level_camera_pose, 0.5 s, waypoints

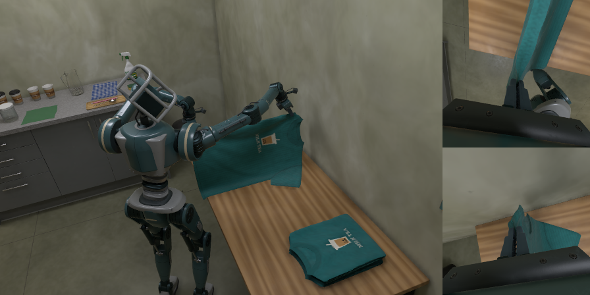R 316 987 1752, 44 88 16, 28 4 -96, 4. L -254 987 1588, -1 100 3, 30 4 -95, 4. Base. Camera 2095, -5 56 83, 100 10 0
R579747688544588516528504404004 L437747647499600503530504405004 B500500500

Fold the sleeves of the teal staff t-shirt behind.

R571735690543588521521513403003 L426735658497599514523514404001
